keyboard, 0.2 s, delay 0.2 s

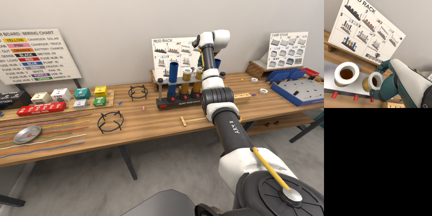R 250 354 718, 0 100 1, 5 -1 100, 49, tips 16 14 125, 25 78 125, 6 79 125, -10 43 56, -22 42 51. Base. Head -28 42. Camera 649, 1 70 72, 100 -2 0

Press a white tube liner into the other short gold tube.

> z28 thumb 0 -12 -1 index -1 11 0 middle -1 12 0 ring 0 -3 4 little 1 -2 3
